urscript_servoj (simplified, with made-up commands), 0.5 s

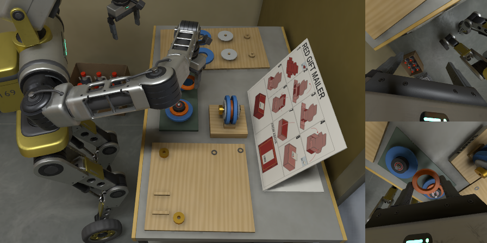R joints 105 19 -108 85 -75 79 25, 477 -57 118, 0 0 -100, 61 -79 0, 67. L joints 114 72 -108 132 -81 89 2, 321 263 141, 0 0 -100, -84 -54 0, 110. Torso joints 416. Base. Camera 234 -788 909, 17 57 -80, 96 -29 0
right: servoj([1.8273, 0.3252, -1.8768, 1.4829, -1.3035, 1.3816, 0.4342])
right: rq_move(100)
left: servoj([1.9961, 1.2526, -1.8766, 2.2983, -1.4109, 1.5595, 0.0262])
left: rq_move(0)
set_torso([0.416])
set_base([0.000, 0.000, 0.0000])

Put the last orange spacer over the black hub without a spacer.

right: servoj([1.8092, 0.1093, -1.8596, 1.3334, -1.2741, 1.3799, 0.5009])
right: rq_move(118)
